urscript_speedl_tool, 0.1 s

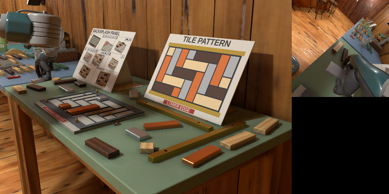R -446 307 1279, 2 100 -2, -68 3 73, 19, tips 17 23 107, 18 69 108, 6 45 63, -10 42 56, -22 41 51. Base. Camera 1232, 0 29 96, 100 2 0

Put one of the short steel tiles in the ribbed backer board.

speedl(in_tool([-0.002, -0.234, 0.015, 0.16, 0.00, 0.09]), a=5)
rq_move(243)
set_thumb([0.000, 0.000, 0.000])
set_index([0.000, 0.000, 0.000])
set_middle([0.000, 0.000, 0.000])
set_ring([0.000, 0.000, 0.000])
set_little([0.000, 0.000, 0.000])
set_base([0.000, 0.000, 0.00])
